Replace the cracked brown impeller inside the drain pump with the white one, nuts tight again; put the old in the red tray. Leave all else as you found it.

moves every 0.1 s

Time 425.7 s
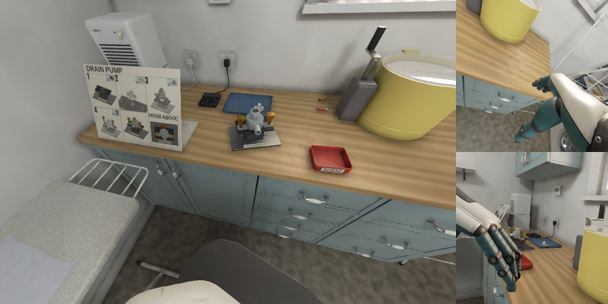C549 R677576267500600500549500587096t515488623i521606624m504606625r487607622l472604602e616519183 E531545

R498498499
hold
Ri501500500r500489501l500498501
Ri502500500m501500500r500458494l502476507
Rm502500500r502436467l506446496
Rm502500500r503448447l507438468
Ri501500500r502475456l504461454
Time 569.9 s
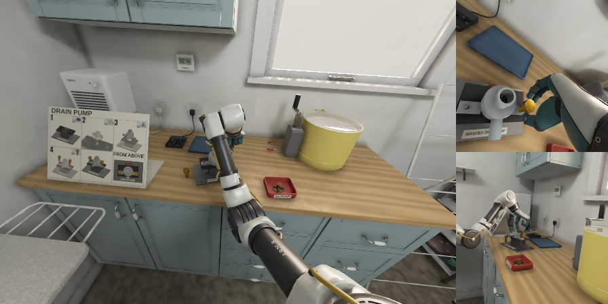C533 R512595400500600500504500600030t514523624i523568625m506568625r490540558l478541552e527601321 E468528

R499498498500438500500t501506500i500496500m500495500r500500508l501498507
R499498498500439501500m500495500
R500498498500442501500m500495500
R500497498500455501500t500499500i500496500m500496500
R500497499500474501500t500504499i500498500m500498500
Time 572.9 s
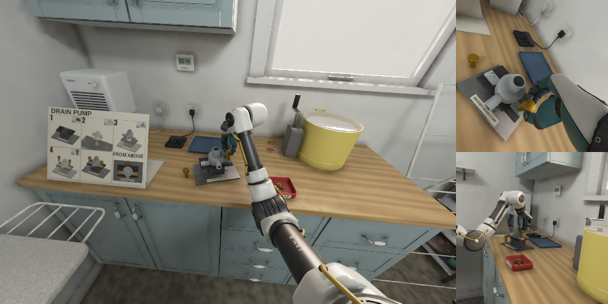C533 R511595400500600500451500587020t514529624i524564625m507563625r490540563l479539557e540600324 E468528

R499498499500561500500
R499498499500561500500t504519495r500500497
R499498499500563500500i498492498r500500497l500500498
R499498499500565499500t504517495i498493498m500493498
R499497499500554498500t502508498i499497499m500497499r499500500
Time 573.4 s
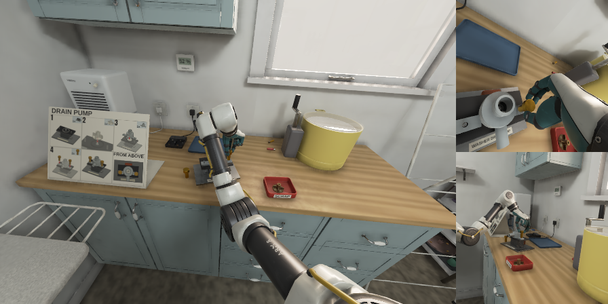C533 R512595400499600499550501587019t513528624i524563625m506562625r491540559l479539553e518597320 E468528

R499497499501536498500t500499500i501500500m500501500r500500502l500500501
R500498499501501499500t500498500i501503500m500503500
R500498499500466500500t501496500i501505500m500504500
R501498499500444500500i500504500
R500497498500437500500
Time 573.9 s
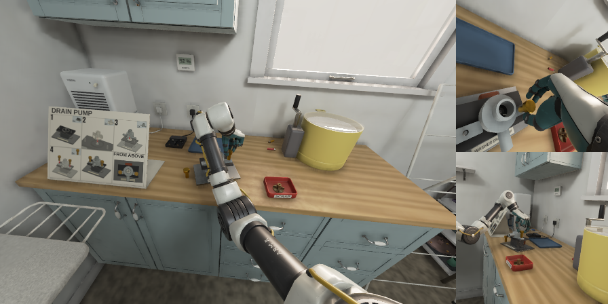C533 R512595400500600500540500592028t513524624i525568625m506567625r491540560l479539554e520599320 E468528

R500498498500437500500m500502500r500500501l501500502
R499498498500438500500t501500500i499501500m500502500r500500502l500500503
R499498499500439500500t502506500i499496500m501496500r499501506l500500505
R499497498500440501500
R500497498500445501500
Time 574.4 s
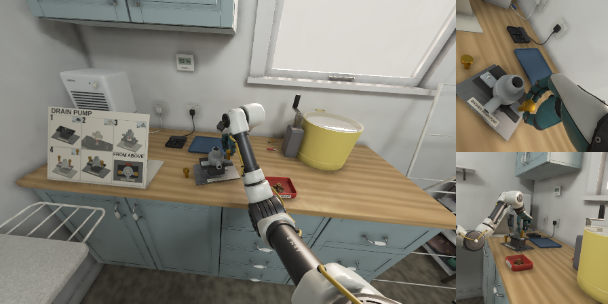C533 R511595400501600500441501581024t515526624i524566625m507565625r490540565l479539559e542599325 E468528

R500497498500459502500t500499500i500496500m500496500r500500501
R499497499500482502500t500505499i500498500m500498500
R499498498500518501500t500512497i499495499m499495498r500500497l500500497
R500498498500547500500t501518495i499494498m499495497l501500497
R499498498500560500500t501515496r500500497
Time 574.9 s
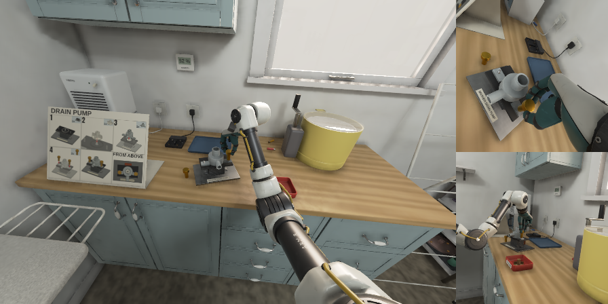C533 R511595400500600500435500576020t514528624i524564625m506563625r490540564l479539558e544598325 E468528

R499498499500562500500t503516495i499493497m500494497r500500497l501501497
R499498499500561500500t503517495i499492497m500493497
R499498499500562500500t504518495r500500497
R499498499500563499500r500500497l500500498
R499497499500564499500t504515496i499494498m500494498
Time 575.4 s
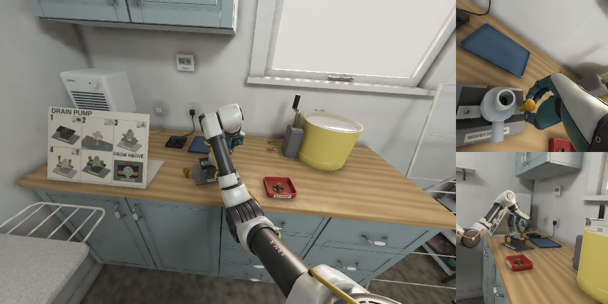C533 R512595400499600499533501595020t513528624i524563625m506563624r490540560l479540554e521600320 E468528

R499497499501552498500t502506498i499498499m500498499r500501500l500500499
R499497499501533498500t500499500i500501500m500501500r500500502l500500501
R499497500501497499500t500497500i500503500m500503500
R500498499500463500500t501497500i500504500m500504500
R501498499500443500500i500503500
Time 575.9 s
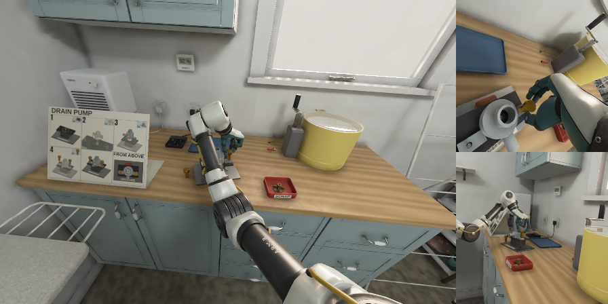C533 R512595400500600500557500582026t513525624i524566625m506566625r490540561l478540555e517596320 E468528

R501498498500437500500i500501500m500501500
R500497498500438500500m500501500l501500501
R499497498500438500500
R499497498500439500500t501504501i500498501m500496501r500500505l500499505
R499498498500439501500m500496501
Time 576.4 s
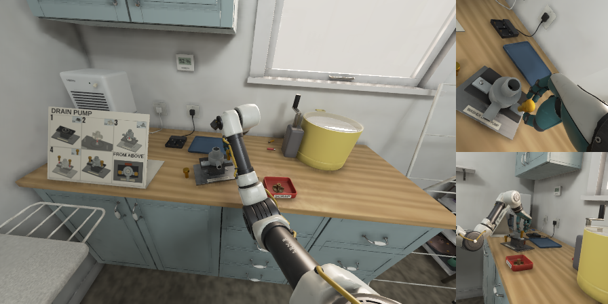C533 R511595400501600500457501590027t514525624i524567625m506567625r490540562l479540556e538601323 E468528

R500498498500445501500t501505500i500497500
R500497499500460502500t501501500i500495500m500497500
R499497499500476502500t501507498i499497499m500497498
R499497498500489501500t501514496i499494498m500494497r500500497l501500497
R500498498t501521493i498492497m500492496
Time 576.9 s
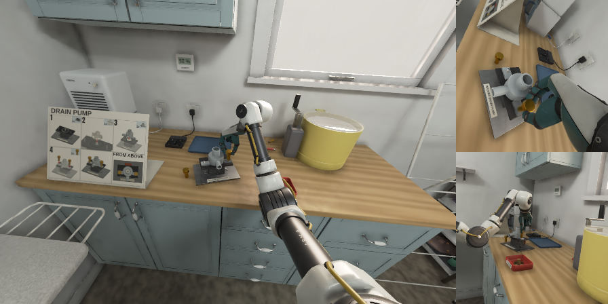C533 R511595400500600500414500550021t515528624i524565625m506563625r490540566l479539559e547594327 E468528

Rt501520494
Ri499492498r500500497l501500497
R499497499500502500500t500518495
R499497499500520500500r500500497
R499498499500544500500r500500497l500500498
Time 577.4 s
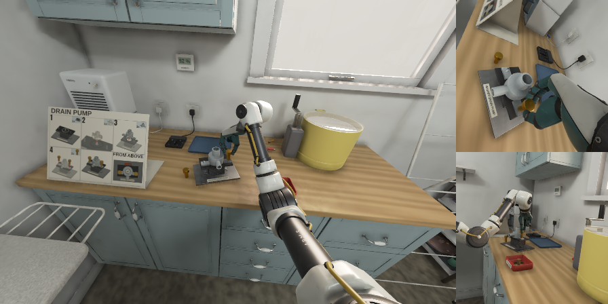C533 R511595400500600500418500557020t515529624i524564625m506563625r491540561l479539555e546595327 E468528

R499498498500559500500
R499498499500562500500r500501497l500501498
R499498499500561500500
R500498499500562499500t504519494r499501498l500501499
R500498499500562499500
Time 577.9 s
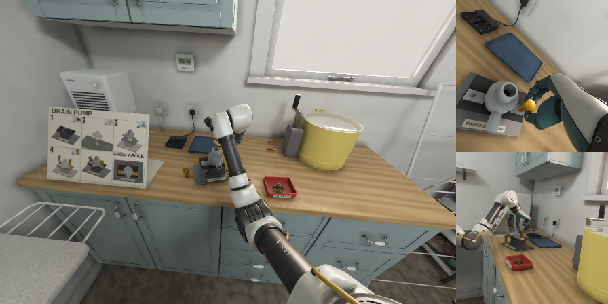C533 R511595400499600499503501600019t512528624i524563625m506563625r491541557l479540552e527602321 E468528

R500497499500564499500
R499497499501558499500t502511498i499496499m500496499
R499497499501542498500t500501500i500499500m500499500
R500497499501513499500t500498500i500502500m500502500r501500500
R500498499500476499500t501496500i500504500m500504500
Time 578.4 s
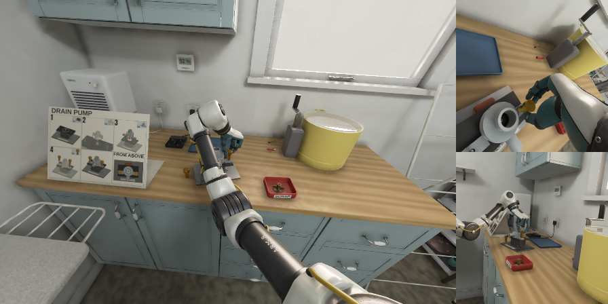C533 R512595400500600500572500570022t511527625i524564625m506564625r490541557l479540552e514593320 E468528

R500498499500449500500t501496500i500505500m500504500
R500498498500438500500m500503500
R501497498500437500500t501499500m500502500r500500502l500500502
R500498498500438499500t502500500i500501500r499499504l501498503
R499498498501439500500t503508500i500496500m500496500r499499509l500499507
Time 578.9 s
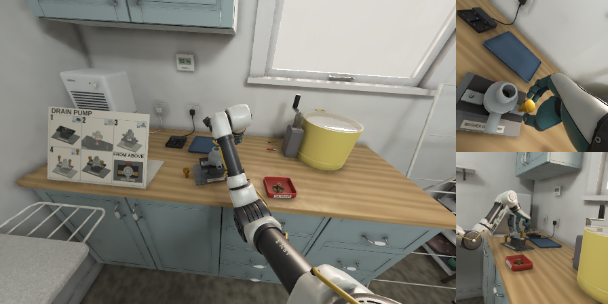C533 R512595400501600500485500599030t513523625i524569625m506568625r491540559l479540554e531602322 E468528

R499498498500439501500t502507500l500499506
R500497498500441501500t501506500i500496500m500495500
R500497499500454501500t500500499i500495500m500496500
R500497499500472501500t500507498i499498499m500498499r500501499
R499498498499507501500t501515496i499494498m500496498r500500497l501500498
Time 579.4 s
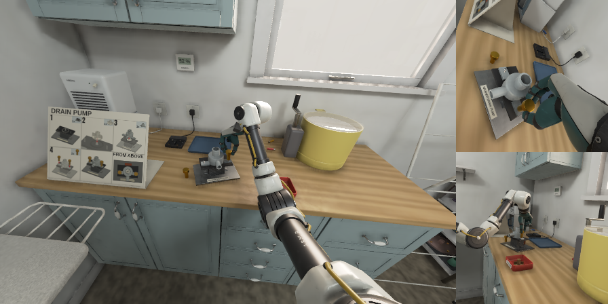C533 R511595400501600501417500556022t516527625i524564626m506563625r490540566l479539560e546595327 E468528

R500498498500540501500t501522494i498492497m500494497
R499498498501558501500t501520494r500500497l501500497
R499498499501562500500t503519494m500493497r500500497l501500497
R499498499500561500500r500500497
R499498500500562500500r500500497l500500498
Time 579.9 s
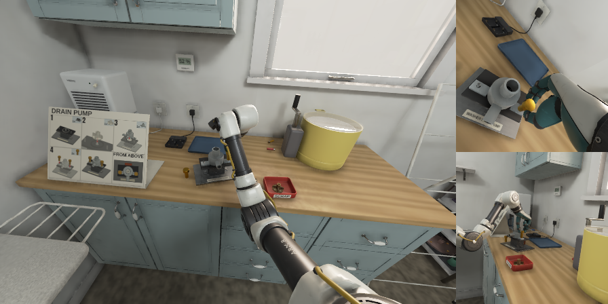C533 R511595400500600500485500599020t514529624i524564625m507563625r490540561l479539556e532602322 E468528

R499498500500563500500m499493497r500500497l500500498
R499498499500565499500
R499497499500556499500t502510498i500496499m500497499r500500499
R499497500501540498500t501500500i501500500m501500500r500500502l500500501
R500497500501509499500t501498500i500502500m501502500r500500502
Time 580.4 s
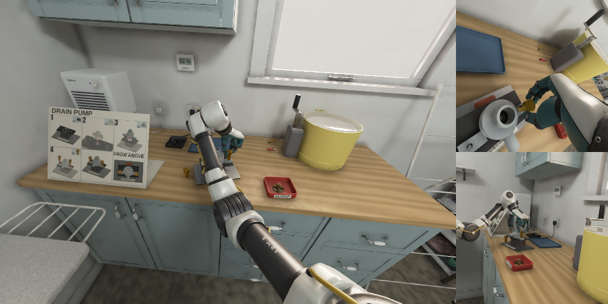C533 R512595400500600500570500571021t512528624i524564625m506563625r490540559l479539554e514594321 E468528

R500498499500473500500t502496500i500505500m500504500
R500498499500447500500
R500498498501437500500i500502500
R500497498501437500500
R500497498500439500500
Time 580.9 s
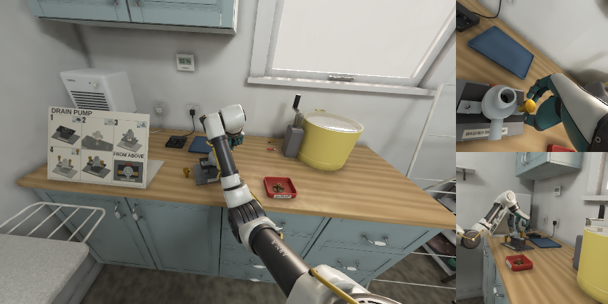C533 R512595400500600500503500600029t514524624i524568625m506567625r490540561l479539555e527602321 E468528

R500497498500439500500t501506500i500497501m500496501r500501505l500500505
R499498498500440500500
R499498498500442501500t501506500i500496500m500496500
R500497499500456501500t500502500i500499500m500499500
R500497499500476502500t500509498i499496499m500497498r500500499l500500499
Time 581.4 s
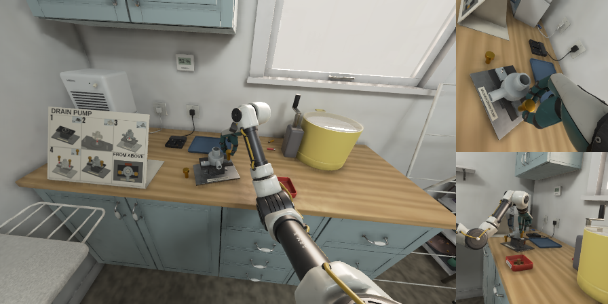C533 R511595400501600500424501565023t516527625i524565626m506564626r490540566l479539560e546596327 E468528

R499498499500511501500t500515495i499493498m500493497r500500497l501500497
R499498498500542501500t500520494i499490497m500492497
R499498498500559500500t501519494i499491497r500500497l501501497
R499497499500562500500t502519494i498491497m499492497r500500497l501500497
R499498499500561500500t503519494
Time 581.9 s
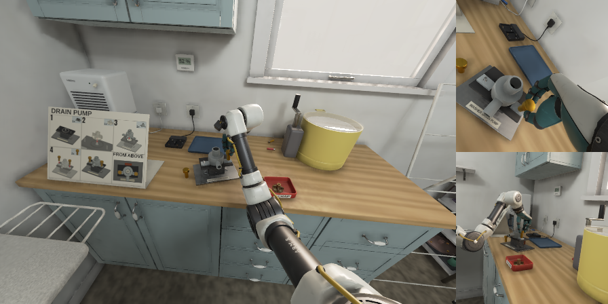C533 R511595400500600499468500595019t513529624i524564625m506563625r490540562l479540556e536601323 E468528

R499498499501561500500t504519494r500500497l500500498
R500498499500562499500i499492498r499500497l500500498
R500497499500564499500
R499497499500555499500t502509498i499496499m500497499r500500499
R499497499501538499500t499500500i499500500m500501500r501500502l500500501
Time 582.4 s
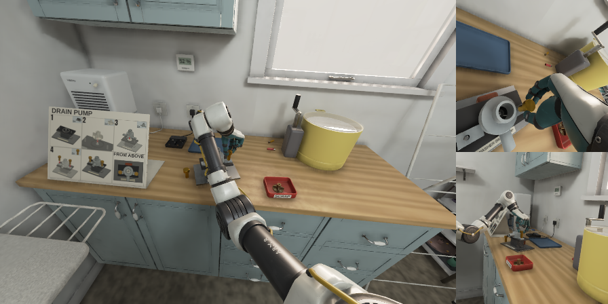C533 R512595400499600500563501578020t513528624i524563625m506563625r490540558l479539553e516595320 E468528

R500497499501505499500t500498500i500503500m500502500
R500498499500470499500t501496500i500505500m500504500
R500498499500446499500
R500498498500438500500i500502500
R500497498501437500500i500501500m500502500r499500501l500500502
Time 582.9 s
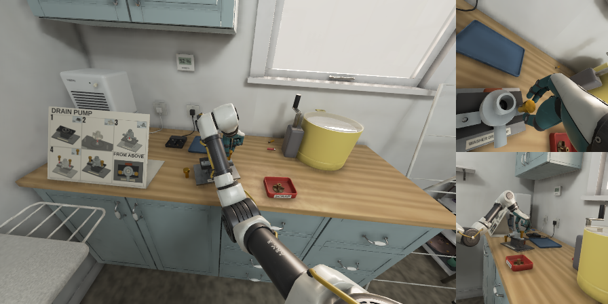C533 R512595400500600500522500598029t513524624i523568625m506567625r491540560l479539554e523600320 E468528

R500497498500438500500t501500500m500502500r499500503l500500503
R499498499500439500500t502506500i500496500m501496500r499500506l500500505
R499498498500439501500m501496500
R500498498500443501500i500496500
R501497498500458501500t500499500i500496500m500496500
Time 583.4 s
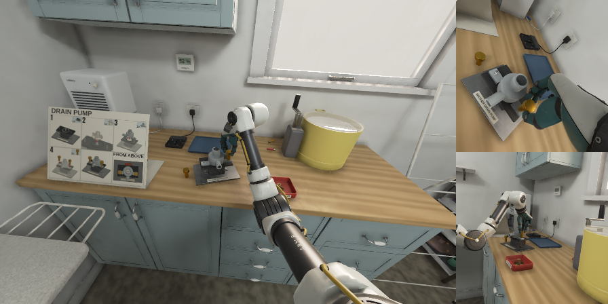C533 R511595400501600501428501570023t516527625i524565625m507565625r490540566l479539559e545598326 E468528

Rt500507498i500497499m500497499r500500499
R499498499499515501500t500514496i499493498m499495498r500500497l500500497
R499498498499545501500t501520494i499491497m499494497l501500497
R499498498500559501500t501513496i499494498m500497498r500500497
R499497499501562500500t503515496i499493498m500495498r500500497l501501498
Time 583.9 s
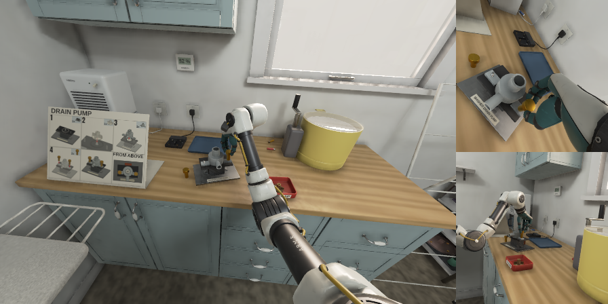C533 R511595400500600500451500587020t513529624i524564625m506563624r490540563l479539557e540600324 E468528

R499497499501561500500t504516496m500494498l501500498
R499497499500562499500t504518495i498492498r500500497l500500498
R499498499500562499500r500500497l500500498
R499498499500564499500t504516495i498493498m500495498
R499497499501553499500t502507498i500497499m500498499r500501500
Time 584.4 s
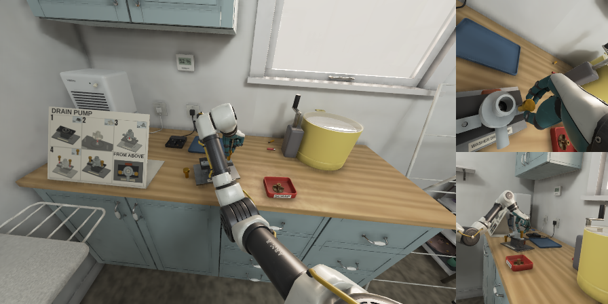C533 R512595400499600499550501587020t514528624i523564625m506563624r490540559l479540554e518598320 E468528

R499497500501536499500t500499500i501500500m500501500r500500502l500500501
R499497500500501499500t500497500i501503500m500502500
R500498499500467500500t501496500i500505500m500504500
R501498498500444500500
R501498498501437500500
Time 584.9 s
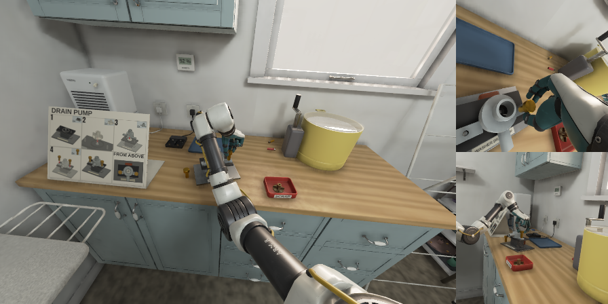C533 R512595400500600500541501591028t513524624i524568625m506567625r490540561l478540555e520599320 E468528

R500497499501437500500t501500500m500502500r500500502l501500501
R499498499500438500500i500501500l500500502
R499497498500439500500t502505500i500496500m500497500r500500505l500499505
R499497498500439500500l500499504
R500497498500445501500
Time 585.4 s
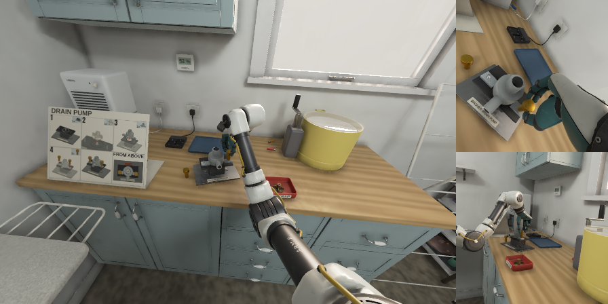C533 R511595400501600500441501581025t515526624i524566625m506566625r490540565l478539559e542599325 E468528

R500497498500459501500t500498500i500496500m500496500
R499498499500475501500t500501500i499500500m500501501
R499498498499488501500t500508498i499496499m500498499r500501498l500500499
R500498498t501516496i499494498m500495498r500500497l501500497
hold
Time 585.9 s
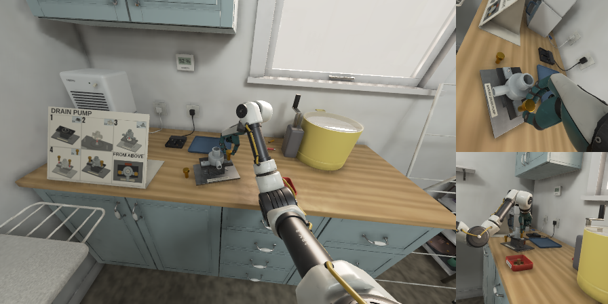C533 R511595399500600500413500550021t515528624i524565625m506564625r490540565l479539558e547594328 E468528

Rt501512497i499494498r500500497l501501497
R500498499500501500500r500500497l501501497
R499498499500518500500r500500497
R499498499500542500500r500500497l500500498
R500498499501558500500r500500497l500500498
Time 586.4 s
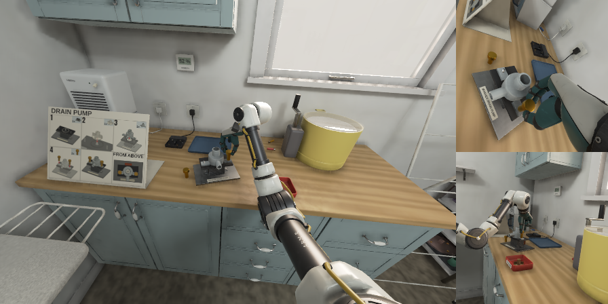C533 R511595400500600500422500562021t515528624i524564625m506563625r490540561l479540554e545597326 E468528

R499498499501562500500t501514496i499493498m500495498l500500498
R499498499500561500500t501516496i499492498m500494498r500501498l500501498
R499498499500561500500t502517495m500493497
R500498499500561499500i499492498r499501499
R500498499500564499500t503518495r499501499l500501499
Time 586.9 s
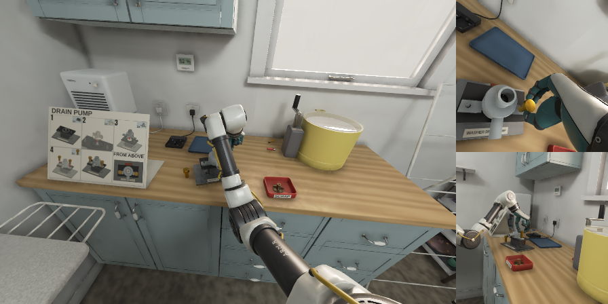C533 R512595400499600500523501597020t514528624i524563625m506563624r490541557l479541552e523601320 E468528

R499498499500558499500t502511498i499496499m500496499r500501499
R499498499500544498500t500502500i500499500m500499500r501500500l500499500
R500498499500517499500t500498500i500502500m500502500l500499501
R500498499500480499500t501496500i500504500m500504500
R500498498500451500500
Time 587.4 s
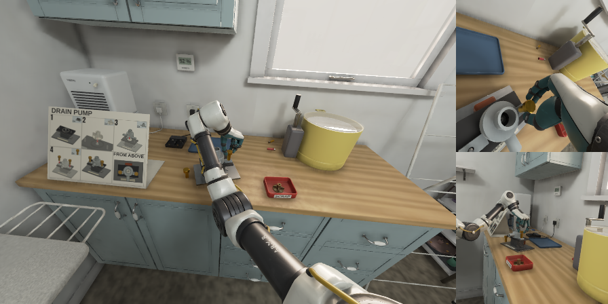C533 R512595400500600500564501577025t514525624i524565625m506565625r491541557l478540552e515595320 E468528

R500498498501438500500
R500497498501437500500t501500500i500502500m500502500r499499502l501500502
R500497498501438500500i500502500m500502500r500498503l501498503
R499497498500439500500t500506500i500496500m500496500r499499508l501499507
R499498498500439500500i500496500m500496500l500499506
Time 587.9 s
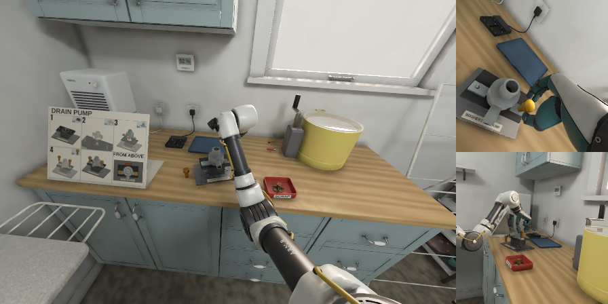C533 R512595400501600500467500594028t515524624i524568625m506568625r491539561l479539555e536602323 E468528

R499498498500440500500t500505500
R500497499500452501500t500501499i500498500
R500497499500470502500t500507498m500498499
R500498499500504501500t501514496i499494498m500495498r500501498l500500498
R499498498500537501500t501519494i498492497m500493497r500500497l501500497
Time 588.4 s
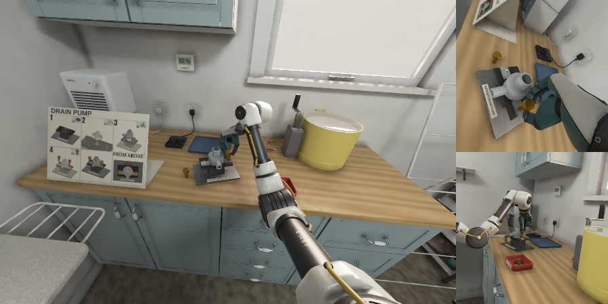C533 R511595400500600500419500558021t515528624i524565625m506564624r490540565l479539559e546595327 E468528

R499498498500557500500t501518495i498491497
R499497499500562501500r500500497l501501497
R499497499500562500500t503517495r500500497
R499497499500561500500l500500498
R499498499500562499500r500501497l500500498
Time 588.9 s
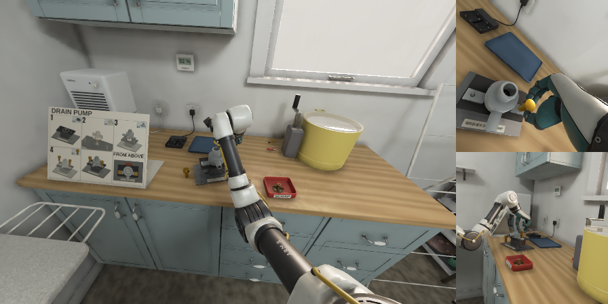C533 R512595400499600499504501600020t514528624i523564625m507563624r490540561l479540555e527602321 E468528

R499498499500564499500
R499497499501558499500t502510498i499496499m500497499r500500499
R499497500501541499500t500501500i500499500m500499500r500499501l500500501
R500497500501513499500t500498500i500502500m500502500
R500498499500477499500t501497500i500504500m500504500r500500501
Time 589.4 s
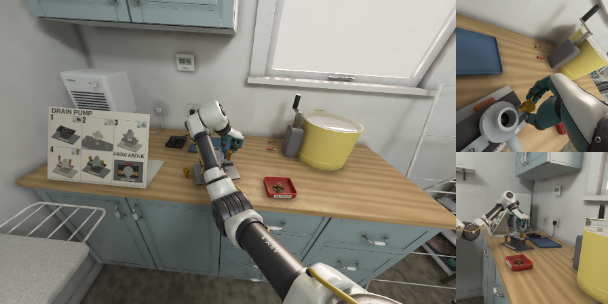C533 R512595400500600500571500570023t512526624i523564625m506564624r490540560l478540554e514594321 E468528

R500498499500450500500m500503500r500500501
R500498498500438500500i500502500
R500497498501437500500
R500497498501438500500
R499497498500440500500t501505500i500497500m500497501r500500506l501499505
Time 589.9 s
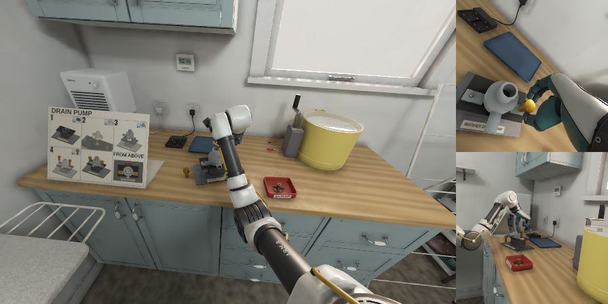C533 R512595400500600500495500600028t514524624i523568625m506567624r490540561l478540555e532602322 E468528

R499498498500439500500
R499498498500441501500i500497501m500496501
R500497499500454501500t501499500i500497500m500496500
R500497499500473501500t500503499i500499500m500499499
R499498498499507501500t501510498i500496499m500496498r500501498l500501498
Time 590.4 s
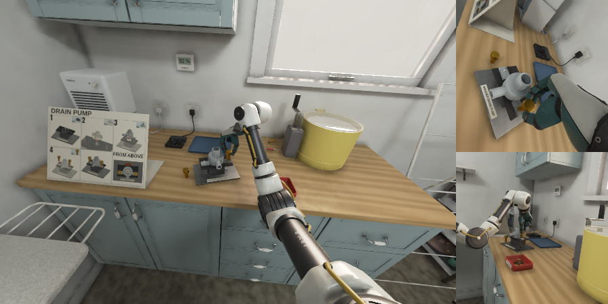C533 R511595400501600501417500555023t515526624i524565626m506563625r490540566l479539560e546595327 E468528

R500498498499540501500t501518495i499494498m500494497r500500497l500500497
R499498498500559501500t501519494i499492497m499493497l501500497
R499498499501562500500t502519495i499491497m499491497r500500497l501500497
R499498499501561500500t503518495r500500497
R499497499500561500500r500500497l500500498
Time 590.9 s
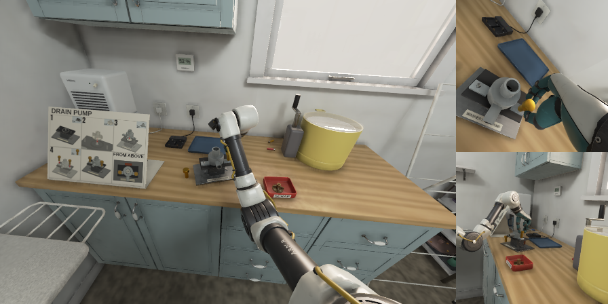C533 R511595400499600500485500599019t513529624i524564625m506563625r490540562l479539556e532602322 E468528

R499498499500563500500r500500497l500500498
R499498499500565499500
R499497499500556498500t502510498i499496499m500496499r500500499
R499497499500539498500t501500500i500501500m500500501r500500502l500500501
R499498500501509499500t500498500i500502500m500502500r500500502
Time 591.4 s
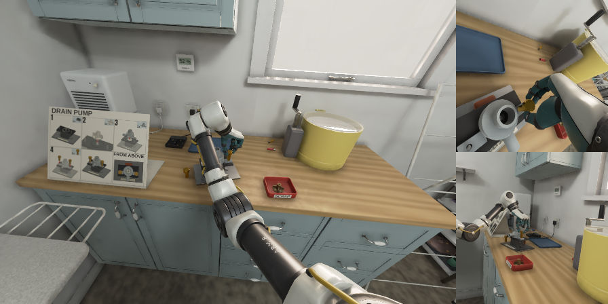C533 R512595400500600500570500571021t512527624i524564625m506563626r491540560l479539554e514594321 E468528

R500498499501473500500t501496500i500505500m500504500
R500499499500447500500m500504499
R501497498500437500500i500502500
R500497498500437500500i500501500m500503500r500500501l500500501
R499497498501439500500t501500500r500500502l500500502
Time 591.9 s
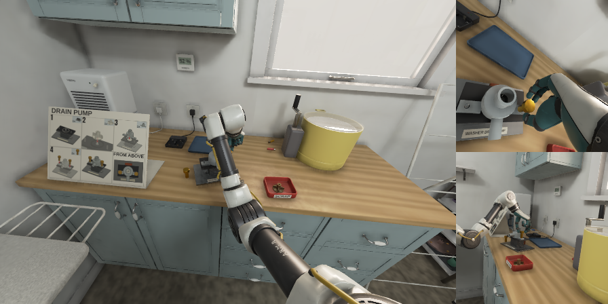C533 R512595400500600500503500600029t513524624i524568625m506568625r491540561l479539555e527602321 E468528

R499498499500439500500t502506500i500497500m500495500r499500505l500500505
R499498498500439500500m500495500
R500497498500442501500m500495500
R500497498500455502500t500499500i500497501m500496500
R500497499500476502500i500496501m501500500
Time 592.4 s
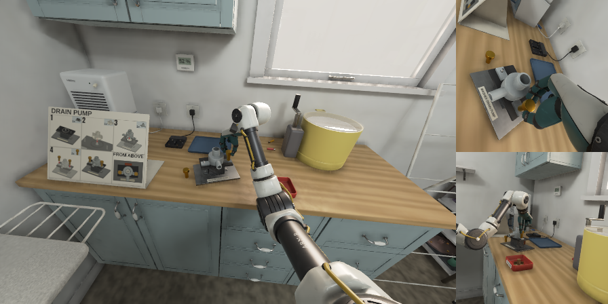C533 R511595400501600501420500560023t516527625i524566625m506564626r490540566l479539560e546596326 E468528

R499498499499511501500t500504499i499499500m500498499
R500498498500543500500t500512497i499497498m500496498r500501498l500500498
R500498498500559500500t501519495i498494497m500492497r500500497l501500497
R499498498501562500500t503520494i499492497m500491496
R499498499500561500500t503518495r500500497l501501497
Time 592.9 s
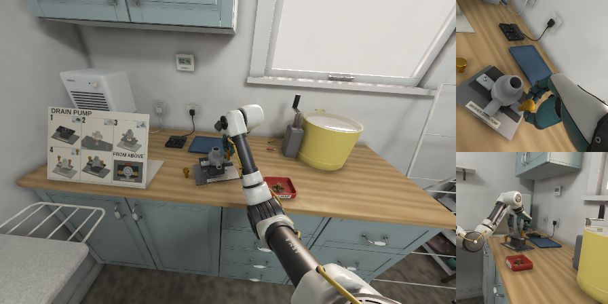C533 R511595400500600500468500595020t514529624i524565625m507563625r490540564l479539557e536602323 E468528

R499498499500561500500r500500497
R499498499500562500500m499492497l501500498
R499498499500565499500r500500498l500500498
R499497499500555499500t502508498i499497499m500496499r500500499l500500499
R499497500501537498500t501500500i500501500m501500500r500500501l500500501
